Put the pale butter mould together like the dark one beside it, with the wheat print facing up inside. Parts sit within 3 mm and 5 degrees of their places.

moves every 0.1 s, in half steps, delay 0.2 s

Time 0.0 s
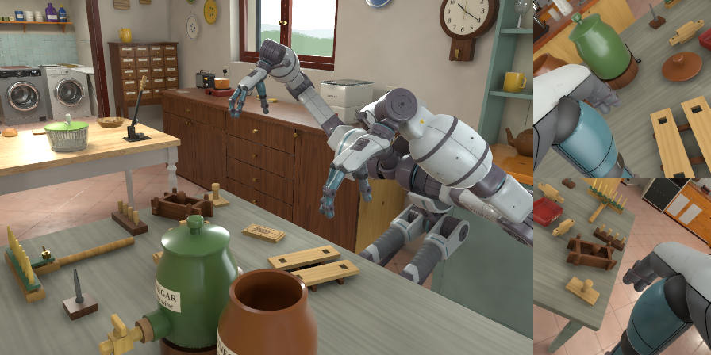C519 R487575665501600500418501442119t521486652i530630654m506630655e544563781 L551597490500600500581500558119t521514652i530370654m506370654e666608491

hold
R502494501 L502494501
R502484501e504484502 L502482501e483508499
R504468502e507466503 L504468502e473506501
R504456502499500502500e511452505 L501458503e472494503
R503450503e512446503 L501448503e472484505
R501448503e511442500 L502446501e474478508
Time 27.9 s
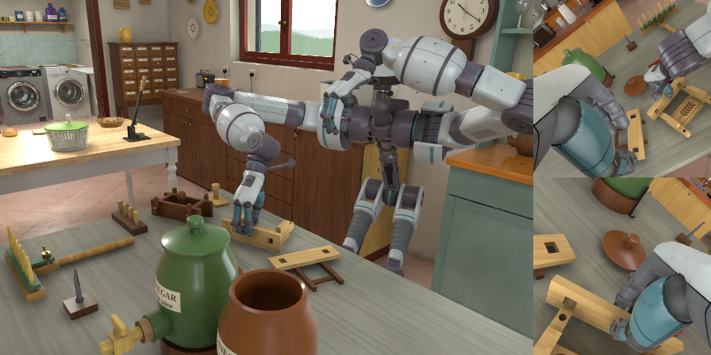C519 R489640538501600500450501413006t522543653i530569655m506570654e455565666 L554565558500600499576500564034t522469653i530415655m506415654e671544521

R500506509496502498500t503526490
R504512517493504497500
R505512519492502499500
R507504518
R510500517500500500500
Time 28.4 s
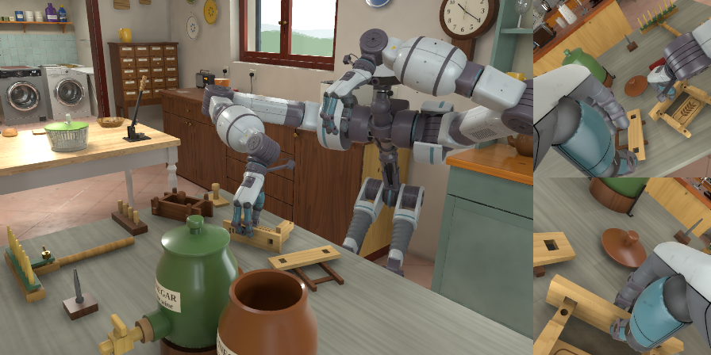C519 R490642540502600497449499414006t522543653i530569655m506570654e455566668 L554565558500600499576500564034t522469653i530415655m506415654e671544521

R513500519
R515500522
R514500523
R511500520
R506500516
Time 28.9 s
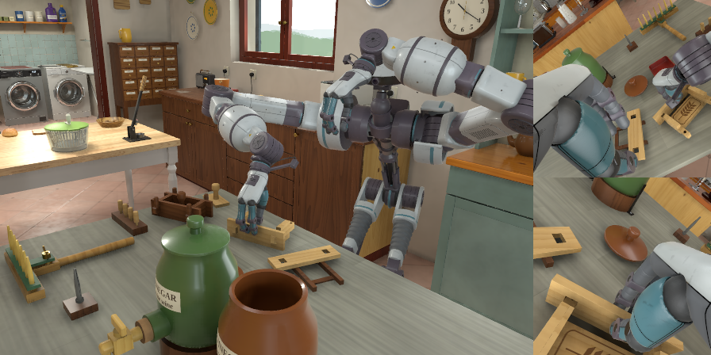C519 R493642546502600496449498414006t522543653i530569655m506570654e454567672 L554565558500600499576500564034t522469653i530415655m506415654e671544521

R506500511
R505500509
hold
hold
hold
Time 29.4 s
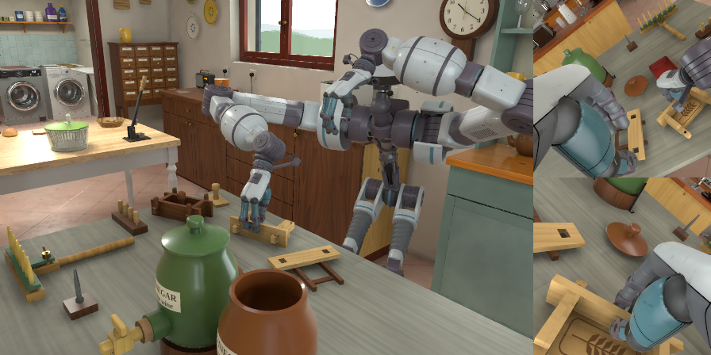C519 R495642549502600496449498414006t522543653i530569655m506570654e454567675 L554565558500600499576500564034t522469653i530415655m506415654e671544521

Rt502513496i499490496m500496498
R502498501t500501500i500499500m500499500
Rt500499500i500501500m500501500
R500498500
Rt500500499i500501499m500501499
Rt500500499m500501500
Rt500496500i500505500m500505500
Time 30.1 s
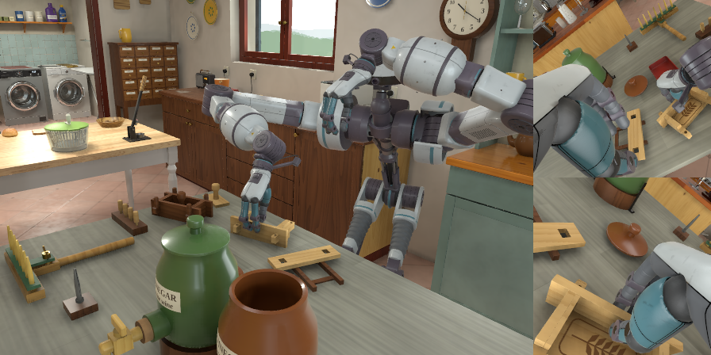C519 R495642549502600496449498414010t522541653i530571655m505572655e454566675 L554565558500600499576500564034t522469653i530415655m506415654e671544521

R500496500t500492500i500512500m500508500
R500476500t500489500i500512500m500511500e500496504
R499456497500498500500t500499500i500502500m500501500e501488507
R497454481500488500500t500500501i499500500m500501500e503486499
R499464462500474500500t500498500i499502500m500503500
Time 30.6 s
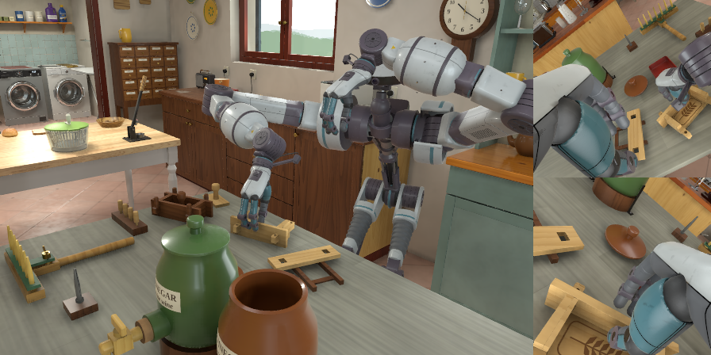C519 R495638549502600496449498414030t522532653i530583655m505581654e454566676 L554565558500600499576500564034t522469653i530415655m506415654e671544521

R512482444502462501500t500493500i500508500m500509500
R524496430502452501500t500490500i500510500m500511500
R534506423502448501500t500489500i500511500m500511500e509504434
R539512421499448502500t500489500i500511500m500511500
R542520420499450502500t500489500i500511500m500511500
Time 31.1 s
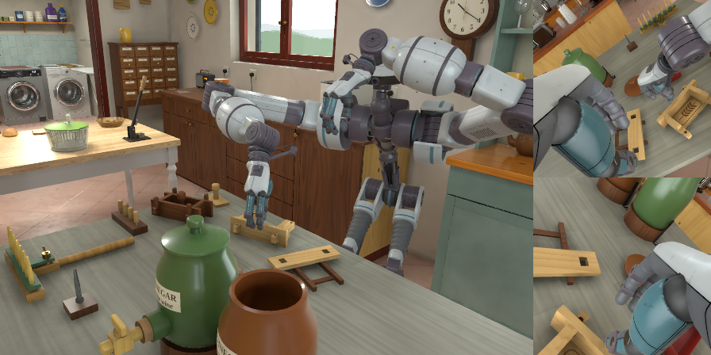C519 R498632536502600498479499402044t521526653i530590655m505590654e455562669 L554565558500600499576500564034t522469653i530415655m506415654e671544521

R542522418500450500500t500491500i500508500m500508500
R541524417500452500500t500496500e522530409
R537524420500456500500e524536416
R530520437500466500500e522532429
R520512454497476501500e517524451
